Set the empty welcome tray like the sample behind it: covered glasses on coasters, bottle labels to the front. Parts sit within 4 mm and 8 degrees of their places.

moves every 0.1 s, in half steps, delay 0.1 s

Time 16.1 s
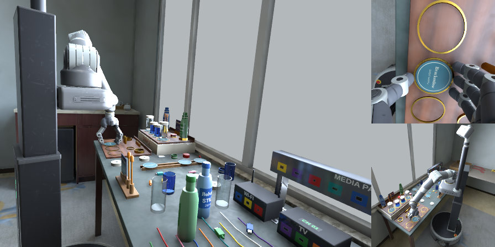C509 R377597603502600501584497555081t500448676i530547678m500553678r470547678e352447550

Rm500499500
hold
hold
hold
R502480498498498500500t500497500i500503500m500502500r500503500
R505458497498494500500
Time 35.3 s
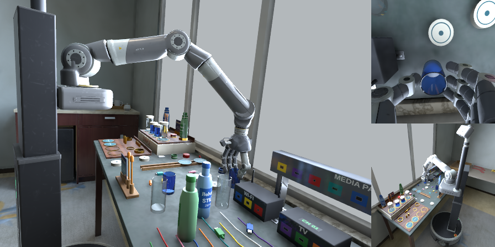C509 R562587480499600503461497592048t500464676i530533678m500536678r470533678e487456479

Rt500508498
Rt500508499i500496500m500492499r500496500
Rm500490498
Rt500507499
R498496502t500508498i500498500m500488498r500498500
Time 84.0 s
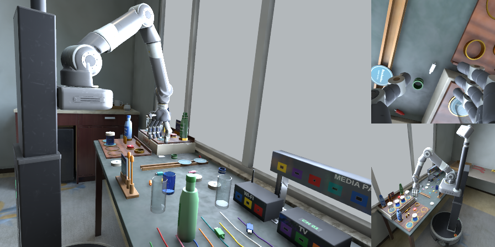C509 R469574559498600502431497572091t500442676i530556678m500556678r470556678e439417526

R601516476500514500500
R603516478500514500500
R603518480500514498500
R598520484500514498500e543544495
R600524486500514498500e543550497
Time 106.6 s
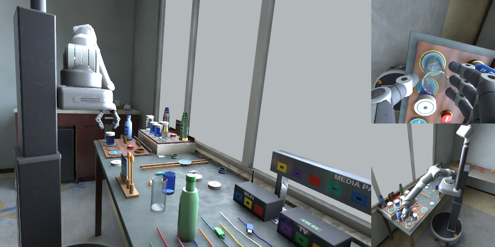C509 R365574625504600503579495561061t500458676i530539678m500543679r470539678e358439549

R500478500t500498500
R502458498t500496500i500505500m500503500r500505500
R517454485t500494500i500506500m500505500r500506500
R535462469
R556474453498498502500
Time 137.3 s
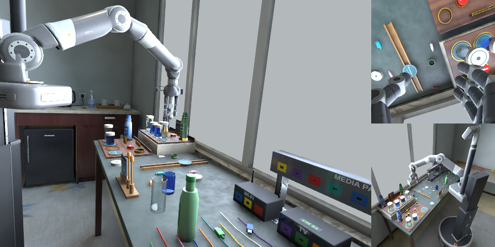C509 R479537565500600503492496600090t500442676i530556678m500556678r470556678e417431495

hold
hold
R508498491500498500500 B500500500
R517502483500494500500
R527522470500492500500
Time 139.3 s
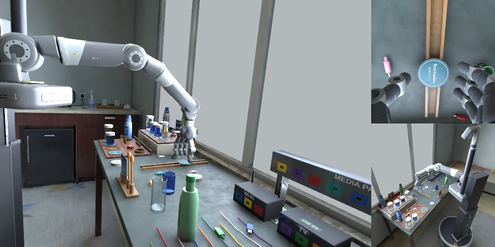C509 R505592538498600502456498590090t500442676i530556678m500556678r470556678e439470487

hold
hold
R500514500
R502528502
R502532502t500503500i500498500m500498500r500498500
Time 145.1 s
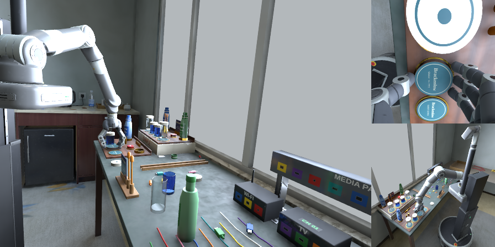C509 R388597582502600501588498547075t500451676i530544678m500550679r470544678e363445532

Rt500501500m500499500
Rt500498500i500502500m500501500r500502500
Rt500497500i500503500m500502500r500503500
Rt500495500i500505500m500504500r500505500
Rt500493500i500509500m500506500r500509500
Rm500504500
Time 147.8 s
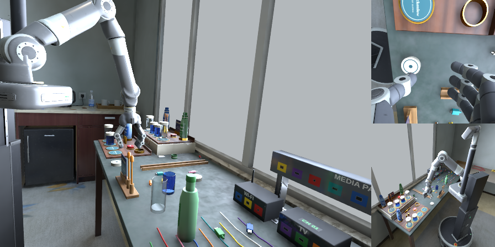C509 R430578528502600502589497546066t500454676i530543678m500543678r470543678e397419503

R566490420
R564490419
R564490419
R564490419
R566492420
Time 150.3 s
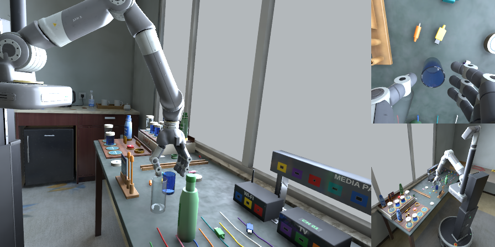C509 R489583454503600502589497546065t500455676i530543678m500543678r470543678e435429451

R500522500t500504500
Rt500501500
Rt500499500m500499500
Rt500504500i500496500m500496500r500496500
Rt500512500i500488500m500488500r500488500
Ri500488500m500488500r500488500
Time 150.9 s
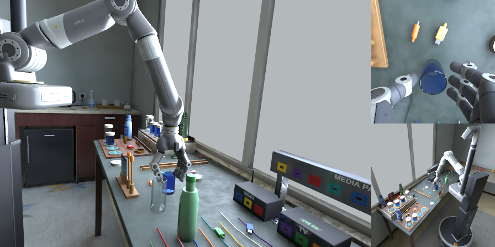C509 R489587454503600502589497546060t500458676i530541678m500541678r470541678e438432451

Rt500511500i500489500m500489500r500489500
Rt500501499i500502500m500500499r500502500
Rt500504498i500503499m500497498r500503499
Rt500507497i500502499m500495498r500502499
Rr500499499
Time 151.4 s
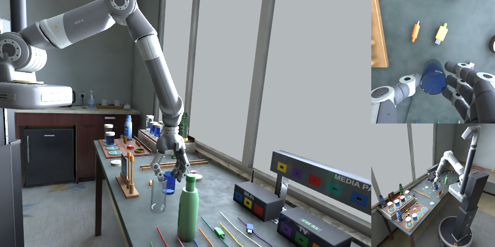C509 R489587454503600502589496546048t500465676i530532678m500536678r470532678e438432451

Rt500509498i500496500m500491499r500496500
hold
Rr500497500
Ri500498500m500489498r500498500
Rm500488498
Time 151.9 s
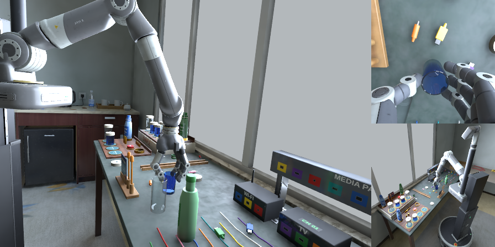C509 R489587454503600502589496546046t500467675i530528677m500537679r470528677e438432451

R498498500t500508499r500498500
R495482505
R490466514
R472460536i500498499m500487497
R452464557
R444470572
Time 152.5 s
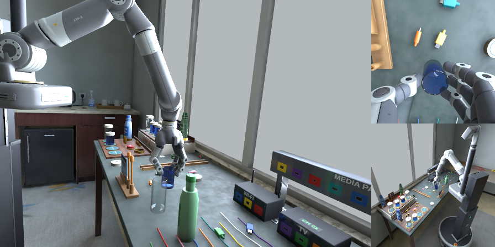C509 R486581458503600502589496546046t500468676i530527677m500537679r470527677e434427453

R439476577
R437482577
R436486579
R436488579
R436490581
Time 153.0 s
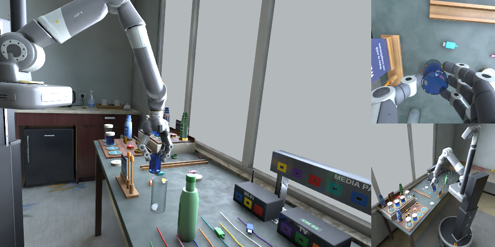C509 R469575480503600502589496546046t500467676i530526676m500537679r470526677e423418468

R434492580
R434492578
R436494579
R436494579
R436494581502500500500
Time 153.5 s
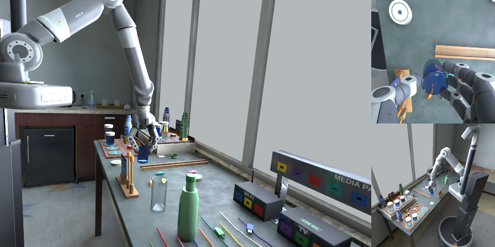C509 R451573502503600502589496546046t500467676i530526676m500537679r470526677e411414483

R434496580
R434498578
R436498579
R436498579
R436500581500498498500
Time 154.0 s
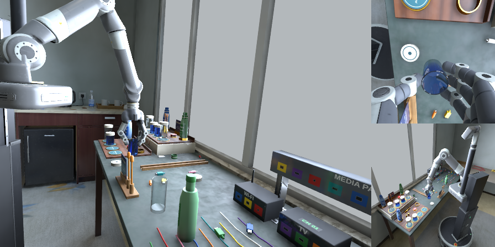C509 R433572525503600502589496546046t500467676i530526676m500537679r470526677e397414497

R436500581
R434500578
R434502578502500500500
R436502579e439518541
R436502579e437520540
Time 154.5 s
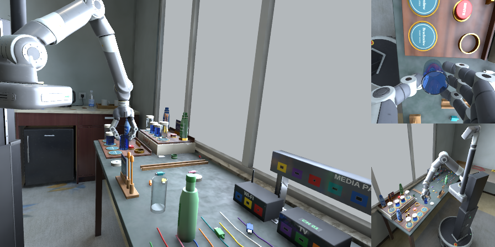C509 R415573547504600502588495547046t500467676i530526676m500537679r470526677e381417510

R434504580e444524535
R436506579e446526532
R437510577502500498500e448530532
R439512575e454532531
R444514568e461536528
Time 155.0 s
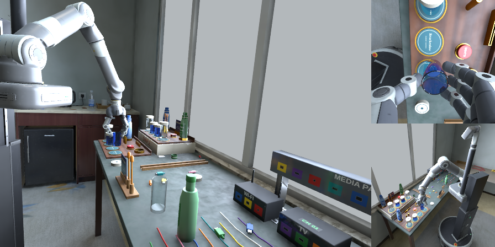C509 R397575570505600503588495546046t500467676i530526676m500537679r470526677e365424520

R462520546e474534522
R480524525e489526516
R494516509e498514510
Re502504502
R500498498
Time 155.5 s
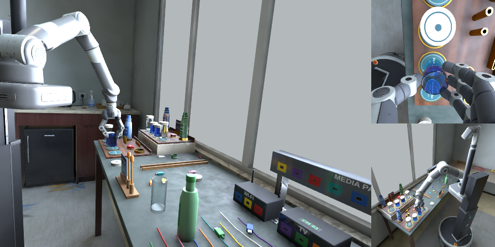C509 R388580581505600503588494547046t500467676i530526676m500537679r470526677e358432526

hold
hold
hold
R500508500
R500514500
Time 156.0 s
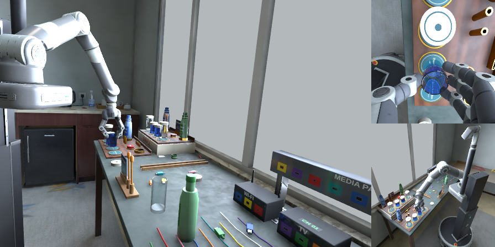C509 R388580581505600503588494547046t500467676i530526676m500537679r470526677e358431526

R500514500
R500508500
hold
hold
R500500500
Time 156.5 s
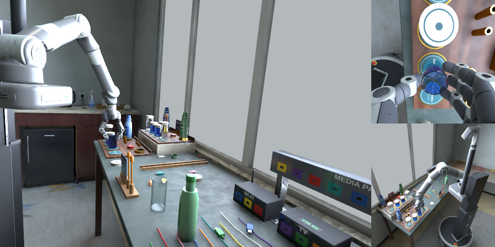C509 R388583581505600503588494547046t500467676i530526676m500537679r470526677e359434527

R500502500498500500500t500506498m500490498
R500502500t500502500m500496500
R500500500500500500500t500499500i500501500m500501500r500501500
Rt500498500i500502500m500502500r500503500
Rt500497500i500504500m500503500r500504500
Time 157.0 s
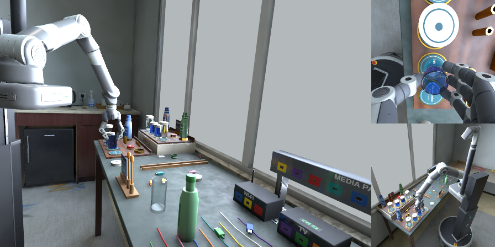C509 R388583581505600503588494547048t500467676i530526676m500538679r470527677e359434527

Rt500496500i500505500m500504500r500505500
Rt500492500i500510501m500506499r500511500
Ri500510501m500503499
Ri500508501m500499499
Rt500498500i500504501m500497500
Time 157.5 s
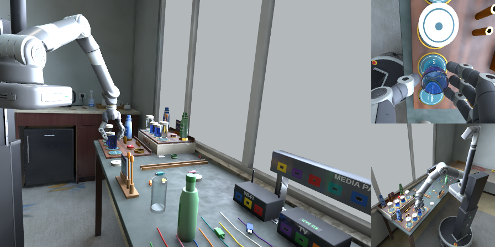C509 R388583581505600503588494547060t500460676i530536677m500543678r470537678e359434527

R500496500t500498500i500504501m500499500r500503501
R500480500
R501464496t500496500i500504500m500503500r500504500
R507458485t500494500i500505500m500505500r500505500
R513464470m500504500
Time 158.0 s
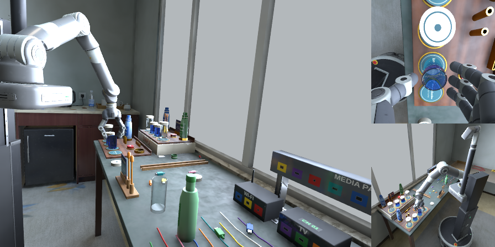C509 R388579581505600503588494547062t500457676i530542678m500542678r470542678e358431526

R525476445
R535488425
R539496413
R541504409498500502500
R541510411
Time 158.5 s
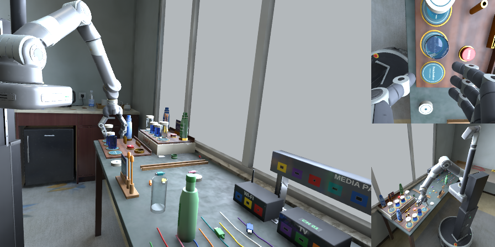C509 R395573565505600503588494547070t500452676i530545678m500546678r470545678e364421518

R541514411
R539516411
R539522411498500502500
R538528415
R538534417
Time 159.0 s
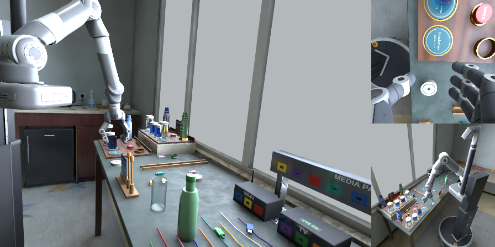C509 R406578540504600502588496547070t500452676i530545678m500546678r470546678e380417511

R533542424
R527550436500500502500
R519550461
R509542481
R501522494
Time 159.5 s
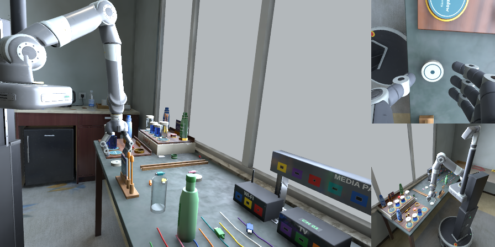C509 R414590521503600502588497547070t500452676i530545678m500546678r470546678e399424507

R498506498
hold
hold
R502514502
R502528502t500501500i500499500r500499500
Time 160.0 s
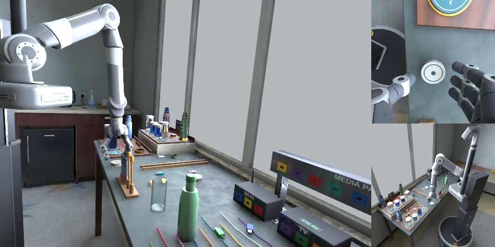C509 R414593520503600502588497547070t500452676i530545678m500546678r470546678e401426507

R500532500t500503500i500498500m500498500r500498500
R500526498500502500500t500501500i500499500m500499500r500499500
R500516498t500503500i500498500m500498500r500498500
R500504500500500500500t500501500i500499500m500499500r500499500
hold
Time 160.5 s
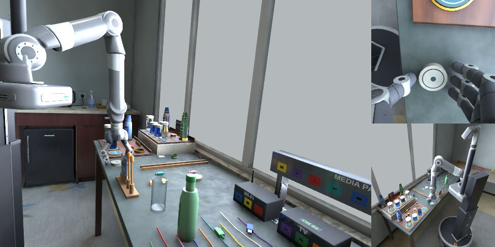C509 R415600521503600501589497546068t500453676i530544678m500545678r470544678e404433510

Rt500504500i500496500m500496500r500496500
Rt500511500i500489500m500488500r500489500
R500500500t500503500i500498500m500498500r500498500
Rt500503500i500498500m500498500r500498500
Rt500501500i500499500m500499500r500499500
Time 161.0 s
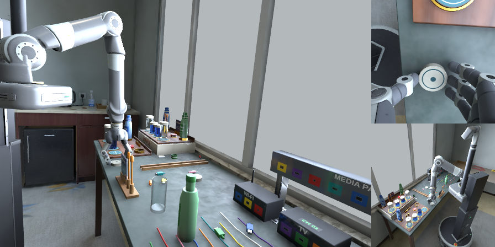C509 R415600521503600501589497546056t500459676i530538678m500539678r470538678e404433510

Rt500504499i500496499m500496499r500496499
hold
hold
R497480506
R493460517m500497500
R481448541
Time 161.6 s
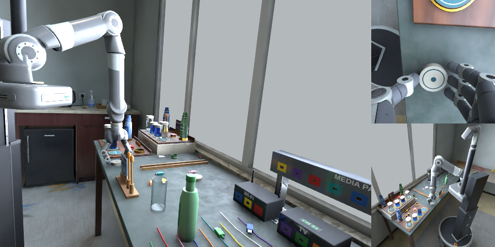C509 R414598521503600501589497546054t500461676i530535677m500538678r470535677e403431510

R471444566
R465446579
R462450585
R462454585
R461458587
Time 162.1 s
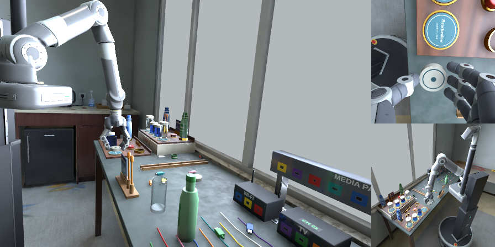C509 R407584539503600501589497546054t500461676i530535677m500538678r470535677e383421513

R461460589
R461462589
R461466589
R461470589
R464478585
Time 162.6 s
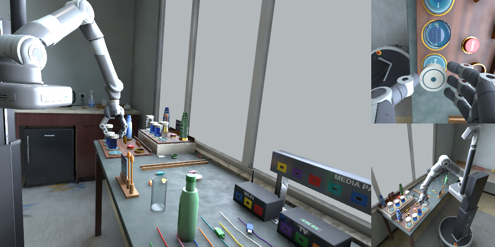C509 R396572564503600501589497546054t500461676i530535677m500538678r470535677e366420517

R467488578
R477506551
R490518527
R496516510
hold
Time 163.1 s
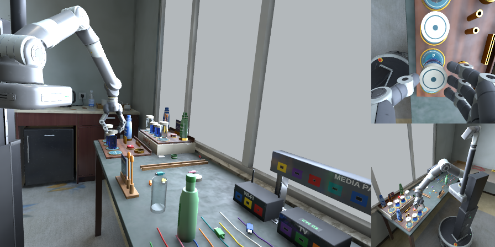C509 R388571581503600501589497546054t500461676i530535677m500538678r470535677e359427523

hold
hold
hold
hold
R500512500
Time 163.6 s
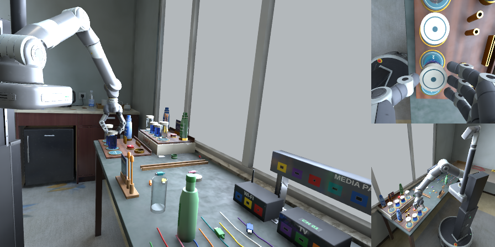C509 R388572582503600501589497546054t500461676i530535677m500538678r470535677e359427523

R500522502
R500522502
R500516500
R498508498
hold
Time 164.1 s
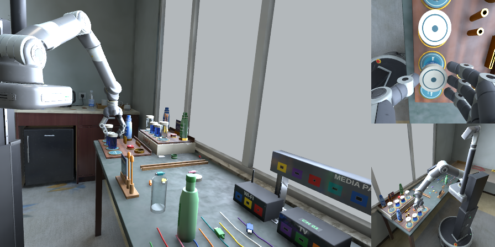C509 R389577582503600501589497546054t500461676i530535677m500538678r470535677e360430525

hold
R500500500
hold
R498498498
hold
R498502498
R500506500
R500506500
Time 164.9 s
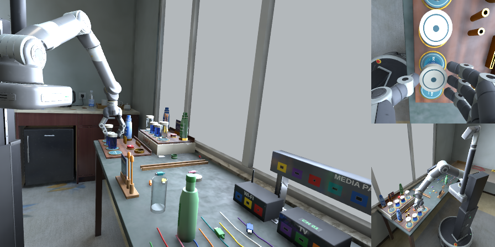C509 R388577582503600501589497546054t500461676i530535677m500538678r470535677e360430525

hold
hold
hold
R500506500
R502512500
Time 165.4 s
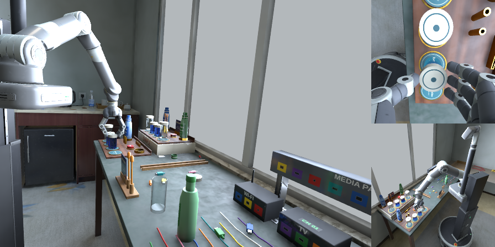C509 R388578582503600501589497546054t500461676i530535677m500538678r470535677e360431525

R502510500t500501500m500499500
Rt500499500i500501500m500501500r500501500
Rt500498500i500503500m500502500r500503500
Rt500496500i500504500m500504500r500504500
Rt500495500i500505500m500505500r500505500
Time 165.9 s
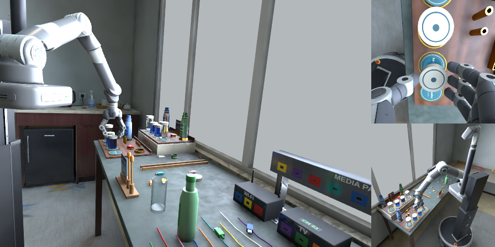C509 R388580582503600501589497546056t500460676i530536677m500539678r470536677e360432526

Ri500505500m500503500r500505500
hold
hold
Ri500502501r500502501
R500496498t500504501i500497501m500496500r500496501
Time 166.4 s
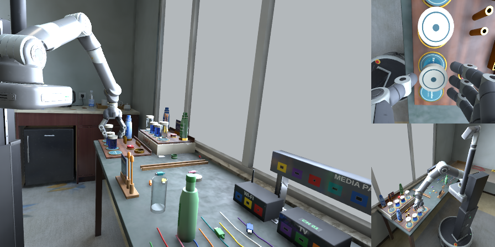C509 R388580582503600501589497546064t500456676i530542677m500543678r470542677e360432526

R501480496t500512500i500489500m500488500r500488500
R504464490i500488500m500488500r500488500
R513456468t500512500i500488500m500488500r500488500
R526458441500498498500t500512500i500488500m500488500r500488500
R535466423t500512500i500488500m500488500r500488500
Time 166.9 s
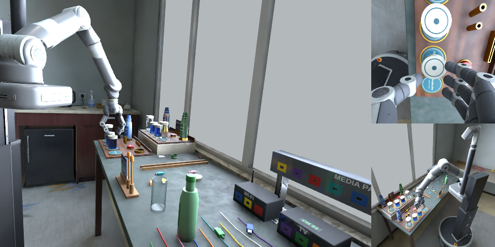C509 R390572577503600502588497547039t500468676i530530678m500530678r470529678e361426522

R539472413500500498500t500502500i500499500m500498500r500499500
R541478409t500503499i500498499m500498499r500498499
R542482408500500498500t500501500i500499500m500499500r500499500
R542484408t500504499i500497499m500496499r500496499
R542486408498498498500i500497500m500497500r500497500
